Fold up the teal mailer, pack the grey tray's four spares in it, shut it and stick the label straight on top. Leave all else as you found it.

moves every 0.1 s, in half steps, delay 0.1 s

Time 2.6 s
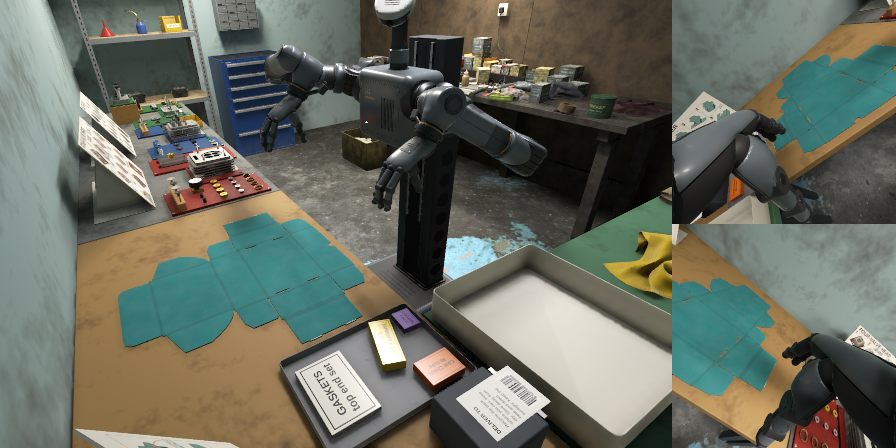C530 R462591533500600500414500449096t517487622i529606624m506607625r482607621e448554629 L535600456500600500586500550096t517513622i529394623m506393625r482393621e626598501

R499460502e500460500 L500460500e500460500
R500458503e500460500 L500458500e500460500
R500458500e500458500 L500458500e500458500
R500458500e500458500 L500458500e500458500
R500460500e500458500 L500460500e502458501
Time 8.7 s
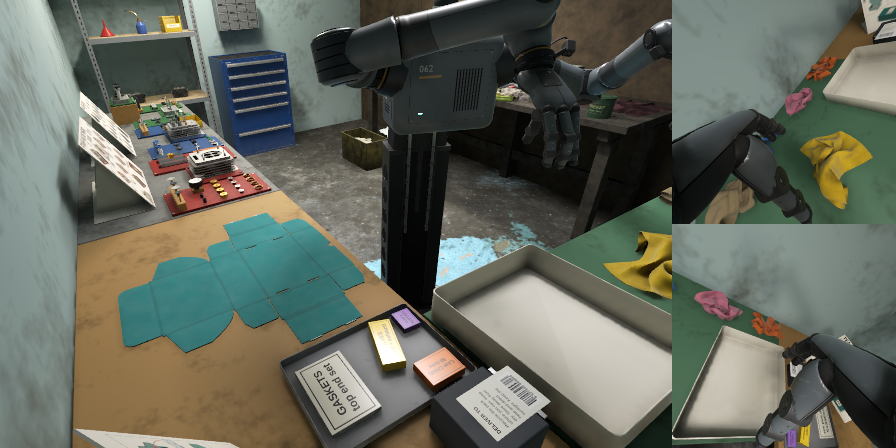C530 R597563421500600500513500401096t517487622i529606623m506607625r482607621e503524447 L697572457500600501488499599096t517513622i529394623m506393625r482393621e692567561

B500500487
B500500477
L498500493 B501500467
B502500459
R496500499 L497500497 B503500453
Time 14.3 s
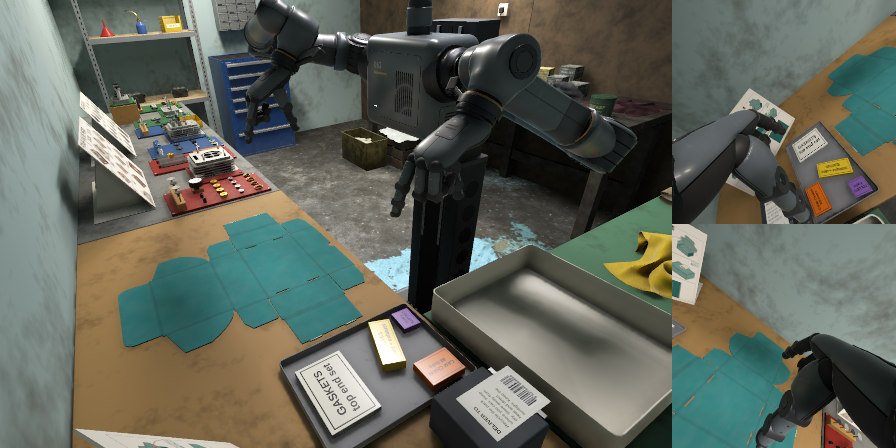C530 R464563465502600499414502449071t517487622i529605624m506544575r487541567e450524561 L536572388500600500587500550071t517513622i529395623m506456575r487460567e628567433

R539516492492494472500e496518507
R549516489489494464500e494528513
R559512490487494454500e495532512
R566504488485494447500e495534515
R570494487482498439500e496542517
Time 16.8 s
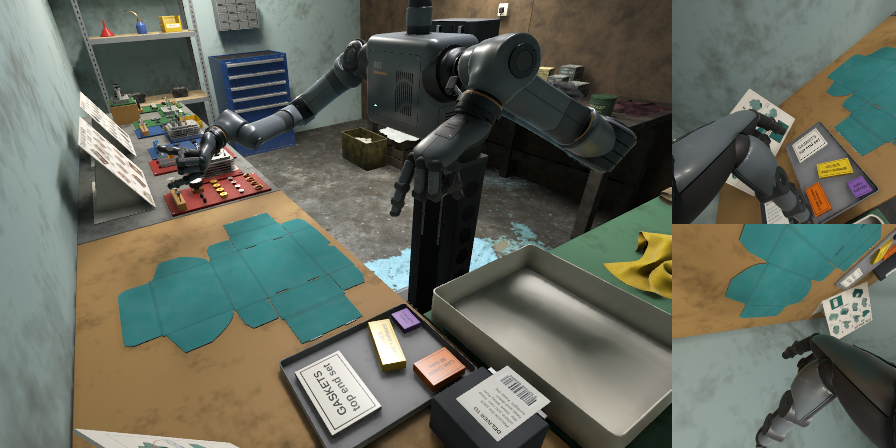C530 R391591483412498452541546422071t517487622i529605624m506544575r487541567e469585600 L536571388500600500587500550071t517513622i529395623m506456575r487460567e628567433

R515596497508520414500e494514452
R515578505503528405500e489506451
R516558512502534401500e485498453
R518538513500536405500e484494457
R522520511500534415500e486492464
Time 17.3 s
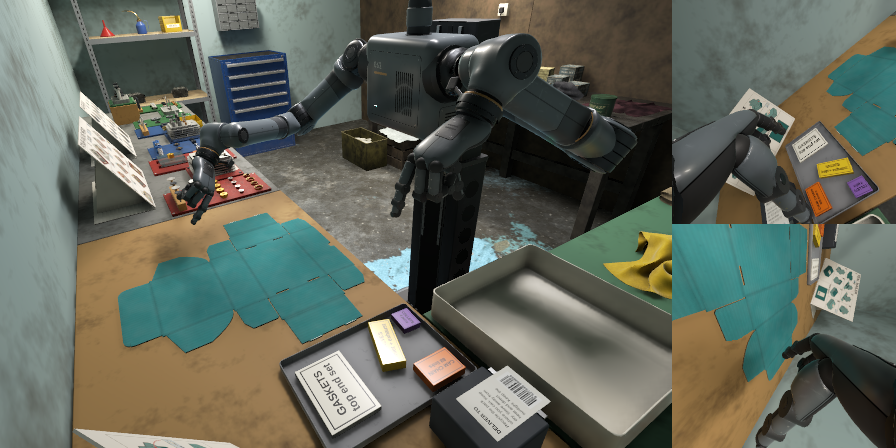C530 R395618484429563469550515415071t517487622i529605624m506544575r487541567e468589588 L536572388500600500587500550071t517513622i529395623m506456575r487460567e628568433

R526508509502530425500e489490470
R529500506501524435500e490492472
R527494502502518443500
R523492501502514452500
R518490500503512463500
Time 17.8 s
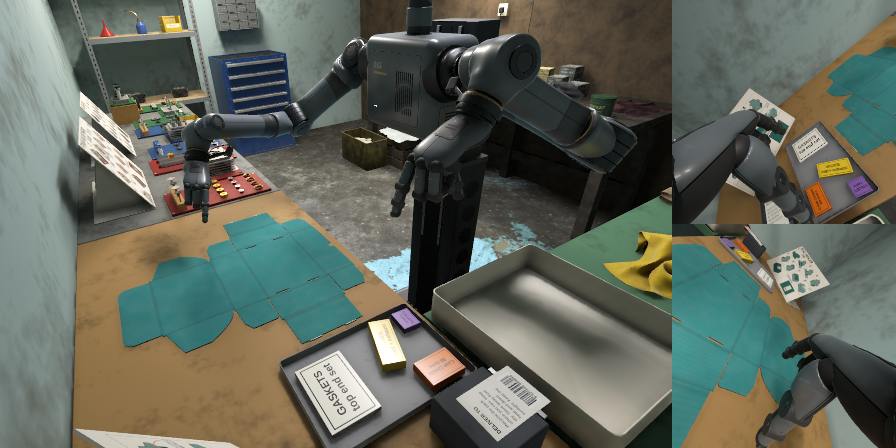C530 R404623487484597482525486404071t517487622i529605624m506544575r487541567e465587580 L536572388500600500587500550071t517513622i529395623m506456575r487460567e628567433

R516492500502508473500
R511494499500504482500
R506496500499502492500
hold
hold
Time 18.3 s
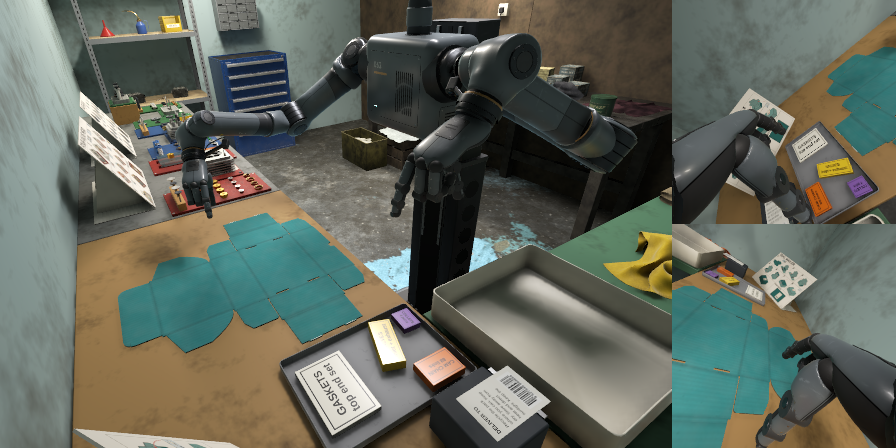C530 R409621487511598484513483402071t517487622i529605624m506544575r487541567e464586577 L536571388500600500587500550071t517513622i529395623m506456575r487460567e628567433

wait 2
R502510501t500502501i500498501 L476520506502510501500t500498501i500502501
R502518501i500495502 L452540509502520504500i499505502
R500524500t500504501 L444548510502524504500t500496501
R498522499i500494501 L443548511502524504500i500506501
R500522500t500504501i500497500 L444548512502524504500t500496501i500503500
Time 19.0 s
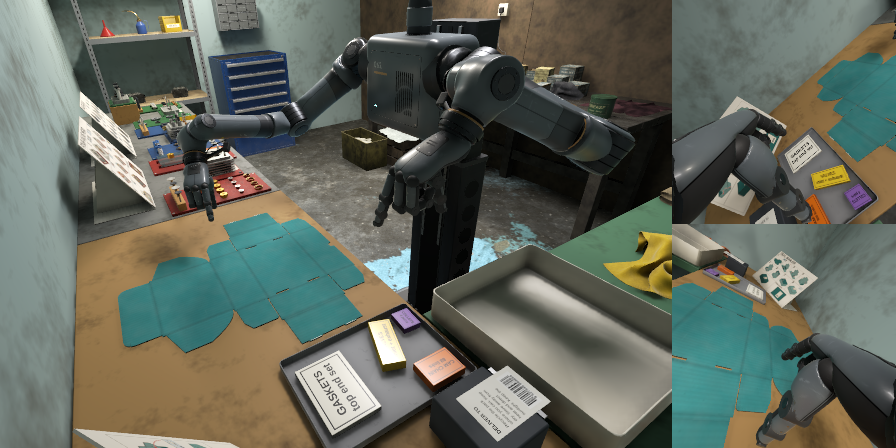C530 R410624487511598484512483402066t517490623i529601625m506544575r487541567e464587577 L528578389498600502592501539067t517511623i529399625m506456575r487460567e626568431

R500522500t500509502i500495501m500500499r500500499 L445546511502524504500t500491502i500505501m500500499r500500499
R500522500t500504500i500500499m500501500r500499500 L445546511502524504500t500496500i500500499m500499500r500500501
R500522500t500505500i500497500m500500501 L443546511502524504500t500495500i500503500m500500501r500500501
R502522501t500502499m500500501r500500501 L443548511502524504500t500498499m500500501r500500501
R502520501t500504500i500496500 L445548511502524504500t500496500i500504500
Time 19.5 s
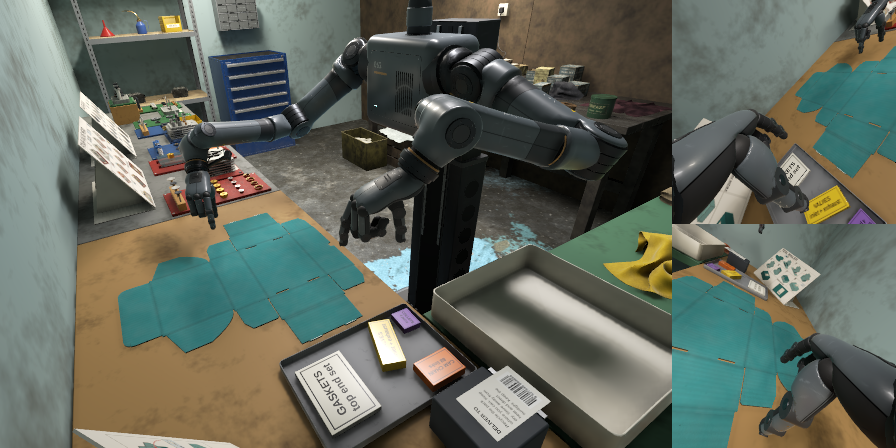C530 R409630487511598484512483402056t517497624i528596625m506544575r487540566e465588576 L513591393496600504599503517056t517503624i528404625m506456575r487460567e619568425

R500520500t500505499 L445546511503524505500t500495499
R500520500t500505497i500497499 L444546512502522507500t500495498i500503500
R500518500t500505496i500497499 L444548512500522506500t500495496i500503499
R500518500t500505493i500496497 L444548512502524504500t500495493i500503498
R500516500t500504494i500494493 L445546511502524504500t500496494i500504496
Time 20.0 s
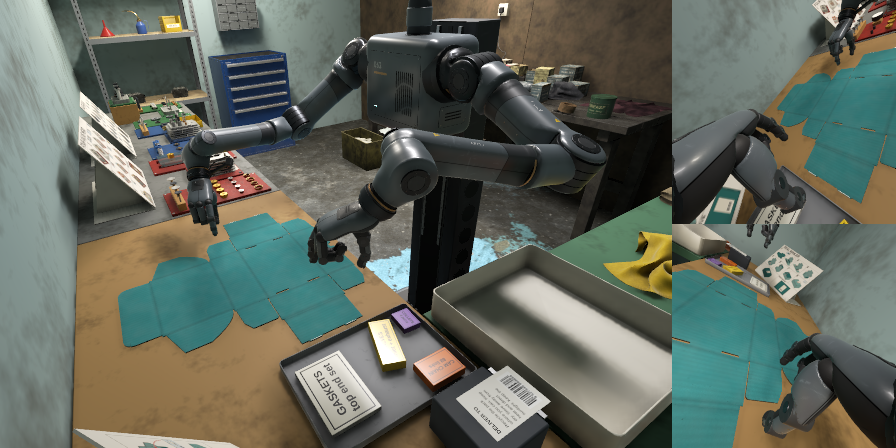C530 R410635487511598484513483402047t517504622i528591625m506544575r487540567e466589575 L499603396494600507600507497048t517496622i528408625m506456575r487460567e607572420

R500516500t500505493i500495493 L444546512502524504500t500496493i500505493
R500516500t500504495i500496493 L444546512502524504500t500496494i500505493
R500516500t500505493i500496493 L445546511502524504500t500495493i500504493
R500514500i500495493 L445546511502524504500i500504493
R501512498t500502500i500498500m500500499r500500499 L444546512502522504500t500495496i500504493
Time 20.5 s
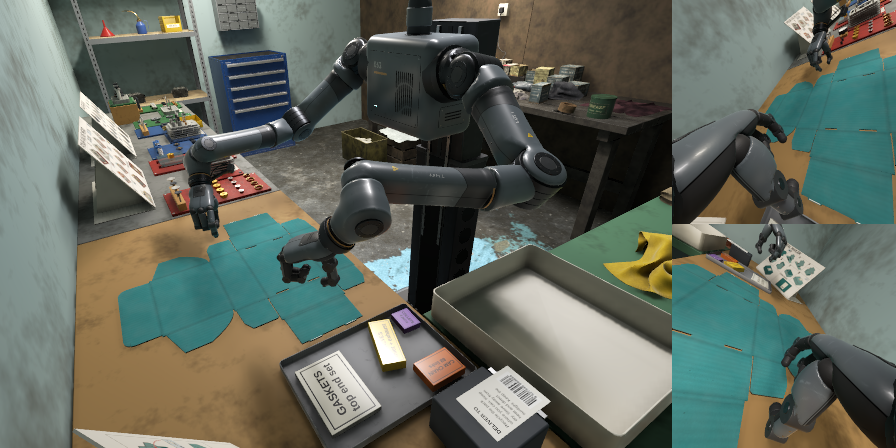C530 R410640487511598484512483402035t518511613i527583616m506544575r487540567e467589573 L483616399493599511596510474036t518489612i527417617m506456575r487460567e590578418

R501512498t500509498i499491498m500500497r500500498 L444548512502522504500i500505495
R500514500t500505498i500496497m500500499r500500499 L445548511502524504500t500495499i500505497
R501514498t500502498i500498496m500500501r500500501 L445546511502524504500i500505499
R501512498t499501499i500500498r500500501 L447546512502522504500t500495500i500505500
R501512498t500503500i500495500m500500501 L453546512502520504500i500505500
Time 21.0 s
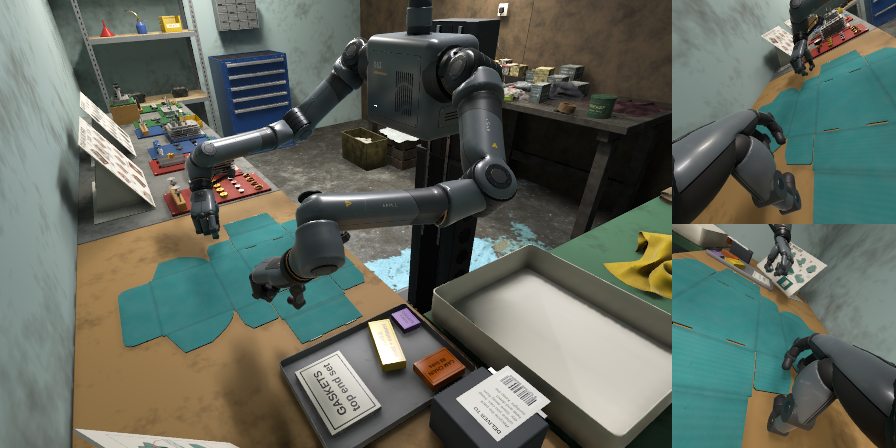C530 R410644486511598484513483402024t518519608i527575609m506544574r487540566e467590572 L466631402492598515586515451025t518482608i527425609m506456575r487460567e568582420

R501512498 L462546510500516503500i500505500
R500512500t500504500i500495500 L474546509500510503500i500505500
R500512500i500495500 L486544507t499498500i499505500
R503512500i500495500 L495542506t499498500i499505500
R503510500t500502500 L499540504500500500500t500497500
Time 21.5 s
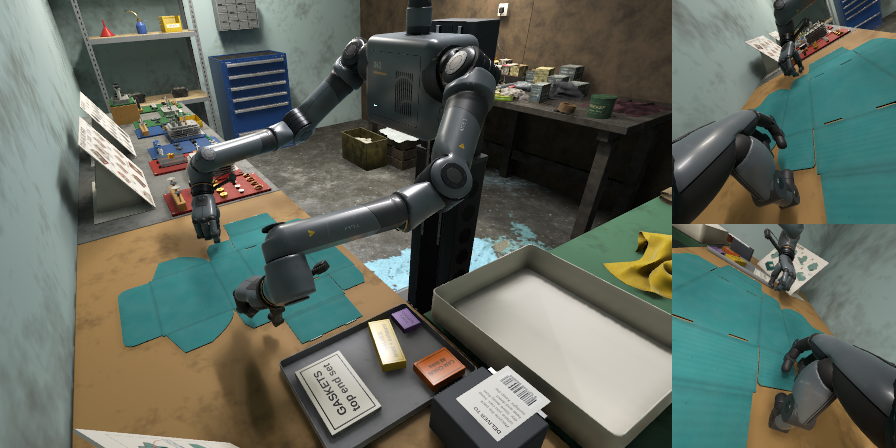C530 R410647486511598484512483402017t517523608i526569609m506544575r487540567e467590571 L457643405492598518579518441017t518478608i526432609m506456575r487460567e551582425

R501506498t500502500 L500526503t500497500
Rt500503500i500499500 Lt500496500
R500500500t500501499i500498499 Lt500499499i500502499m500500499r500500499
Rt500503499i499495498m500500497r500500498 L501498498t501497498i500504498m500500497r500500497
R502500501t500501500i500500499m500500499r500499500 L501500498t500501500i500499500m500500499r500500499
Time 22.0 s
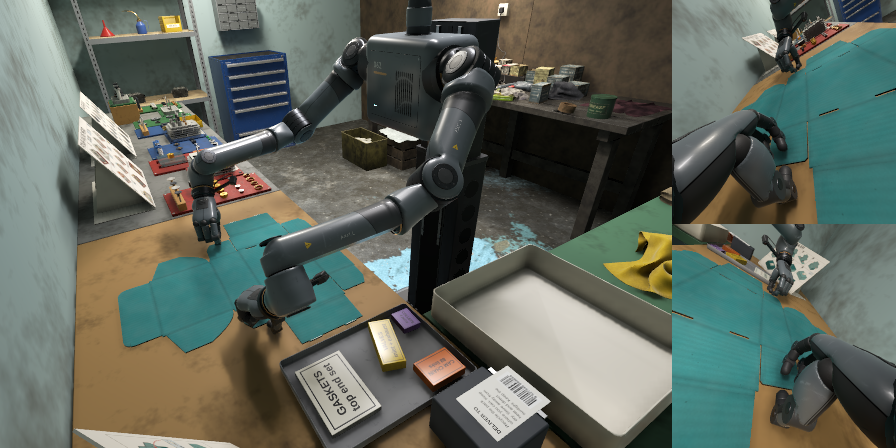C530 R410649486511598484512483402011t518527608i526565609m506544575r487540567e468590570 L457649406492598518579518441010t517473608i526436609m506456575r487460567e548583427

R500508500t500501500i500499500r500499500 L500508500t500498500i500501500
R499518502i500503501m500500502r500500501 L500518503t499500501i500497501m500500502r500500502
R500518500m500500501 L500520503m500500501r500500501
R501518498t499500501 L499520504
R502516494500500497500 L495516506t500501502
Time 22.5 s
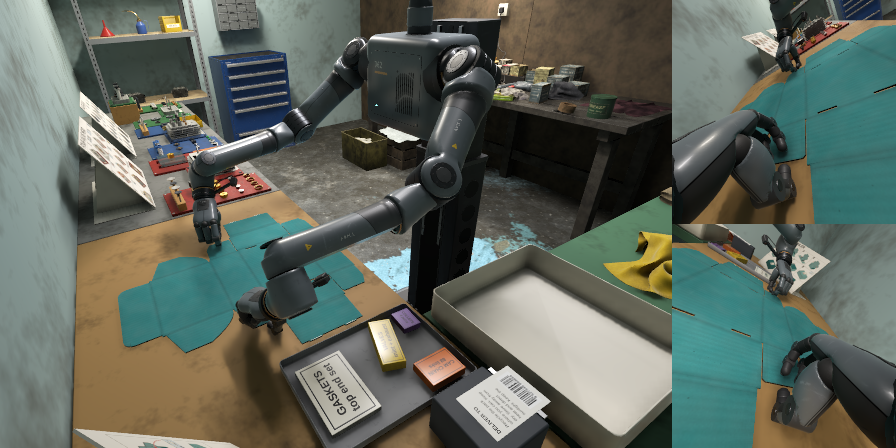C530 R410650486510598484513483402009t518529606i526564609m506544575r487540567e468590569 L457650406491598517579518441009t517471606i526436608m506456575r487460567e547582428

R504514493t500499502 L493514508
R504512490 L494512510
R505510491t500499503 L494512510t500501503
R506510490t500499503 L494510510
R505510491t500499503 L495510509t500501503
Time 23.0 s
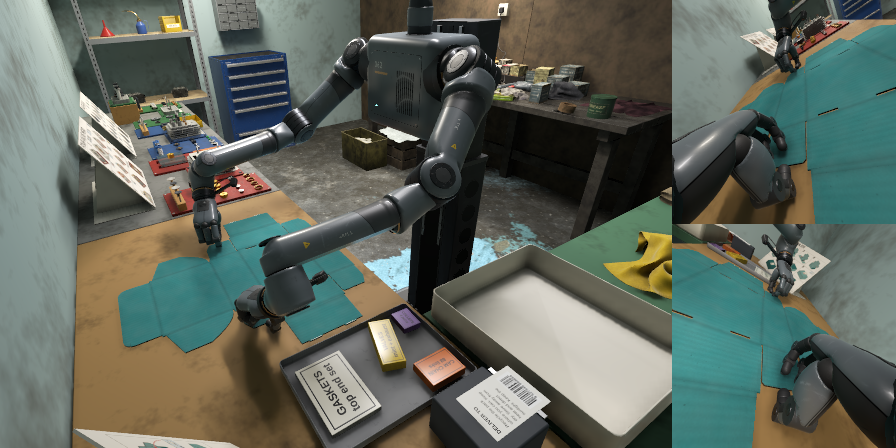C530 R411650485511598484513483402009t517529606i526565609m506544575r487540567e468590568 L456650407492598517579517441009t517471606i526435609m506456575r487460567e547583428

L496512507
hold
R503512497
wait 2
R502512494t501501501 L498512506t501499501
R504510493 L496510507
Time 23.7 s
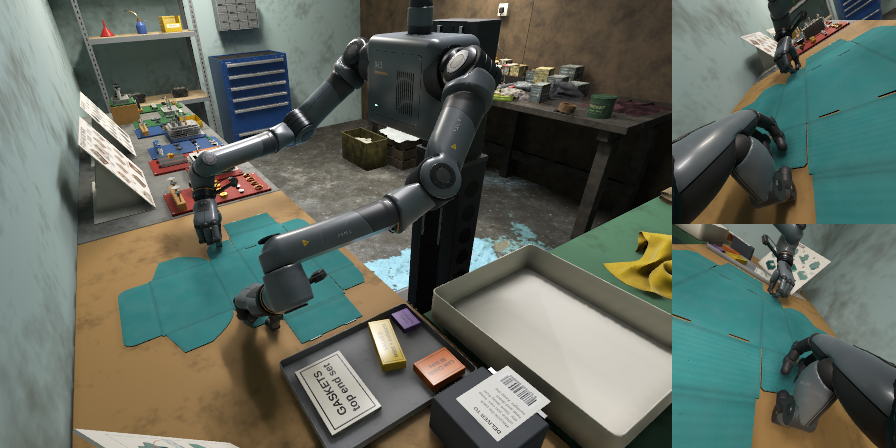C530 R411650484511598484513483402011t517527608i526565609m506544575r487540567e468590568 L455650408492598517579517441011t517473608i526435609m506456575r487460567e547583428

R505510491 L495510509
R505510491 L495510509t502497500
Rt502503500 L495510509
Rt502504499
Rt502505499 Lt503495500
Rt503506499 Lt503495499
R504510495t503506499 L495510512t503494499
R500510503t503507498 L489512519t503493499
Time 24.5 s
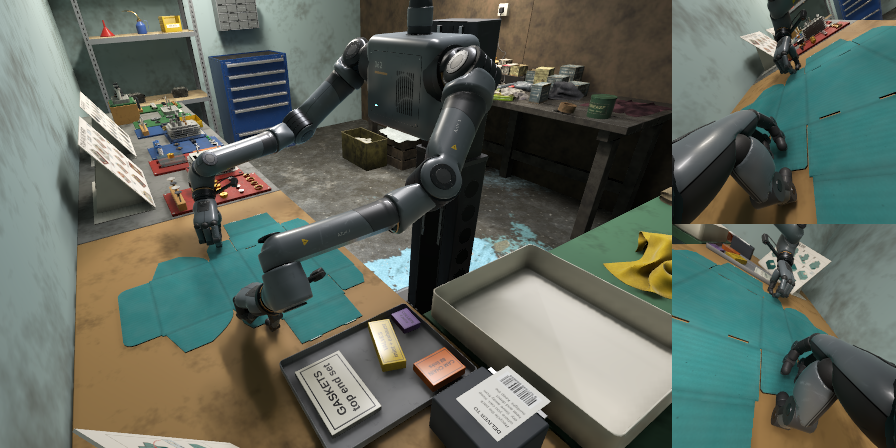C530 R412650483511598484513483402013t516525608i526565609m506544575r487540567e468590568 L455650408492598517579517441013t516475609i526435609m506456575r487460567e547583428

R494510513 L482512530
R489510522t503507498 L479512540t504492498
R486510525t503507498 L476512543t504491498
R487508524t503508499 L476512543
R489508519 L476512540t505490497
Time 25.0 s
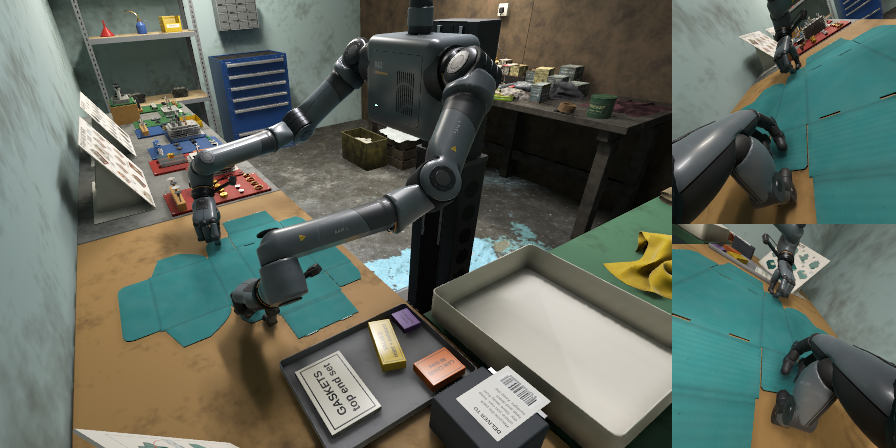C530 R409650488511598484513483402011t517527607i526565609m506544575r487540567e467589570 L453650413492598516579516441013t516475608i526435609m506456575r487460567e547584429

R494508510t503507499 L484512531
Rt503507498
hold
R505508491
L494510513
R506506490 L494508513504502501500t504490498
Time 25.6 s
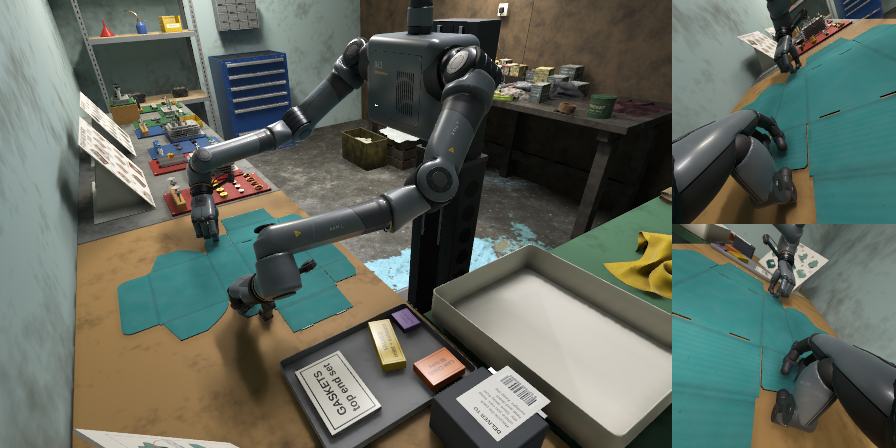C530 R407650492511598484513483402010t517528607i526565609m506544575r487540567e467589571 L450650416492598516579517440013t517475608i526435609m506456575r487460567e547585430

R509502489498502499500 L494502516
R509492489t502507498 L493494518t504490498
R510482488 L491484516503500500500
R510472485 L490472518
R511468481497500497500t503509497 L490466521503500503500
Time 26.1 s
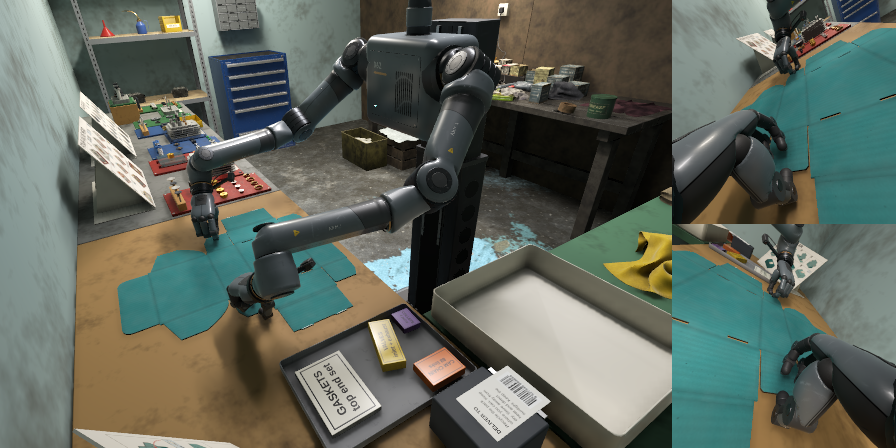C530 R407648492511598484512483402012t516526609i526565609m506544575r487540567e467590573 L450648417493598518578517440014t517476609i526435609m506456575r487460567e547585430

R514466478494500498500 L487466524506500505500
R514468475491500498500 L486470525508500507500
R513484479t505510497 L489482522
L491500516
Lt504490497
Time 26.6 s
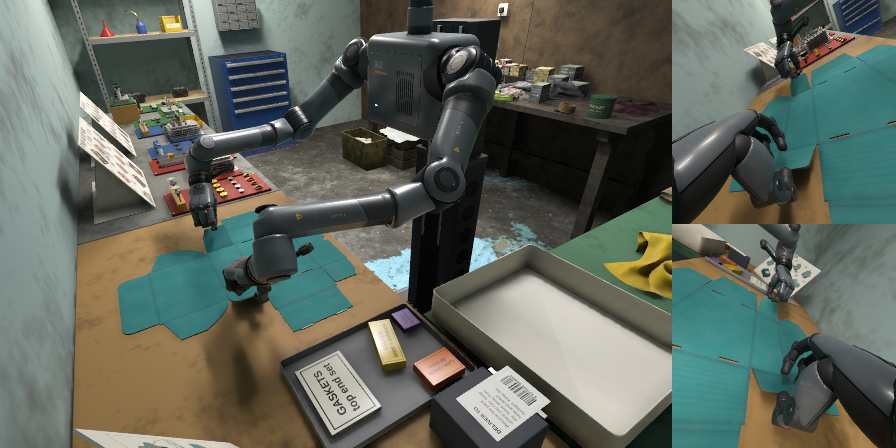C530 R408640490511598481512480403012t516526608i526565609m506544575r487540567e467590575 L449639419490598520577520440013t517475608i526435609m506456575r487460567e550585428

hold
hold
Lt502494499
Lt502495500
L494512510
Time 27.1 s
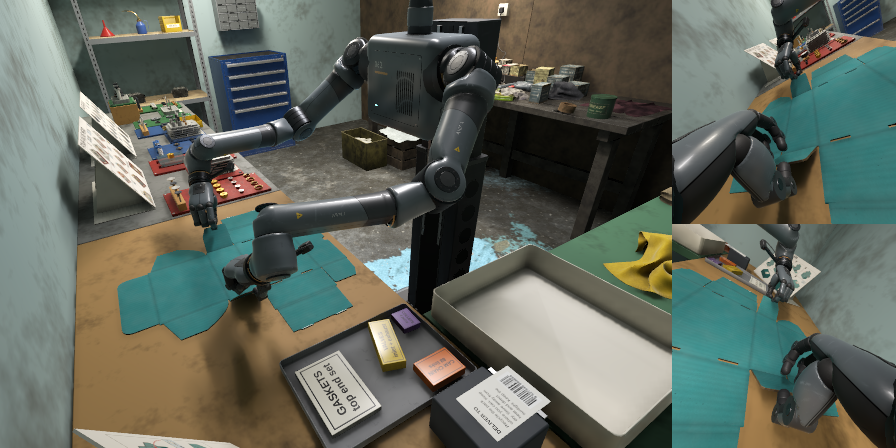C530 R409639489511597481512479403010t517528606i526565609m506544575r487540567e467589575 L449639419489597520577521440007t519469604i526435609m506456575r487460567e550585428

Lt501497502
Rt504507500
R506510487497502497500 L494512510t500499503
R513498476487502497500 L489500519511498509500t500499503
R519486466477502496500 L482488530517496520500t500499503
